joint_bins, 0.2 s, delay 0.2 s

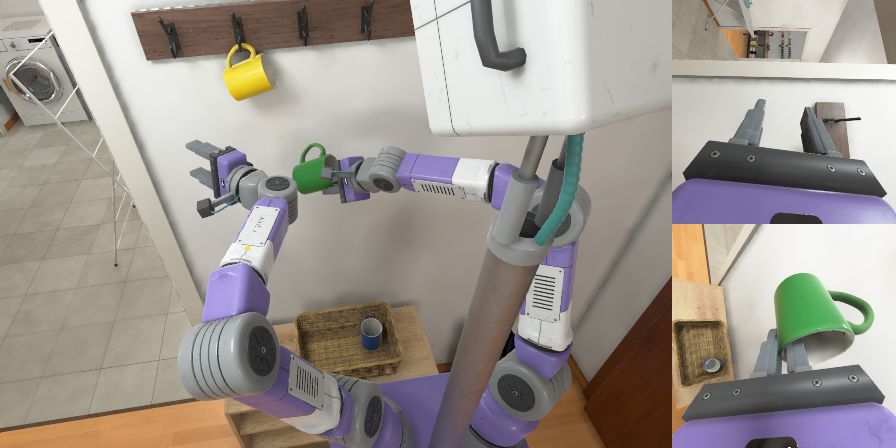R joints -30 22 13 95 -42 27 138, 504 132 793, 64 49 -60, 67 4 74, 13. L joints -30 -15 -18 116 -118 61 -2, 445 398 946, 72 69 0, 11 -12 99, 50. Torso joints 401. Camera -296 210 1417, 73 -8 -68, -15 -99 -4

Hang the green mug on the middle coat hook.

143 128 148 109 145 125 105 0 128 128 128 128 128 128 128 134 128
